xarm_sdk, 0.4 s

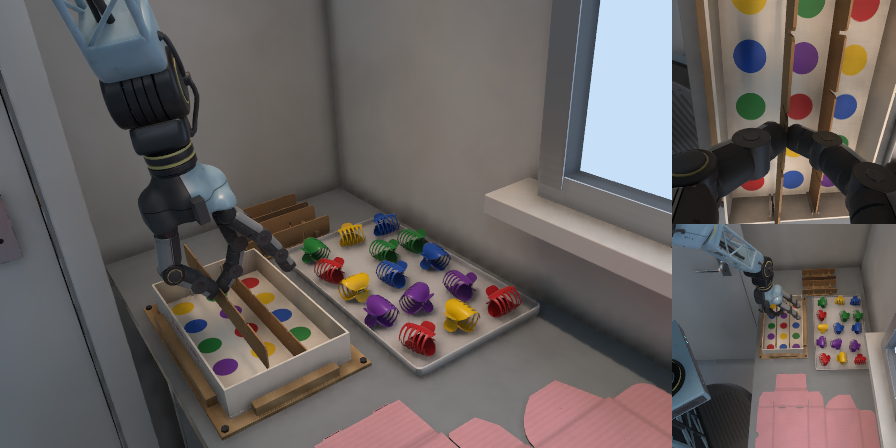R 557 105 102, 10 -6 -99, 86 -49 12, 0, tips 0 -9 175, 30 98 175, 0 9 177, -30 98 175. Base. Camera 47 -392 527, 77 45 -46, 47 -88 -8
arm.set_servo_cartesian([556.6, 104.9, 102.1, 173.3, 0.3, 60.3])
arm.set_gripper_position(0)
arm.move_thumb(0.0, -9.3, 174.7)
arm.move_index(30.3, 97.5, 175.5)
arm.move_middle(0.0, 9.2, 177.1)
arm.move_ring(-30.3, 97.5, 175.5)
base.move(0.0, 0.0, 0.0)

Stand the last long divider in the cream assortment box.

arm.set_servo_cartesian([555.8, 105.3, 94.3, 173.7, 2.8, 60.3])
arm.move_thumb(0.0, 11.2, 163.8)
arm.move_index(30.3, 97.1, 175.7)
arm.move_middle(0.0, -23.5, 158.4)
arm.move_ring(-30.3, 97.1, 175.7)
